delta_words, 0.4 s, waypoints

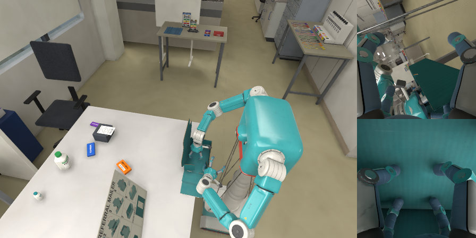R 154 1202 829, 0 100 0, -82 -1 -57, 66, tips 0 -40 123, 41 0 123, 0 40 123, -40 0 123. L 265 1143 697, 46 34 82, 22 85 -48, 114, tips 0 64 123, 64 0 123, 0 -63 123, -67 0 122. Base. Camera 2097, 2 71 70, 100 -2 0

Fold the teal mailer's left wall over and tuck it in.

R left 1 down 9 away 2 tipaway 0 open 1t500500500i493500501m500501501r499500501 L left 31 down 3 near 16 tipaway 1 ccw 5 tipleft 2 open 1t500500500i500500499m500500500r504500501
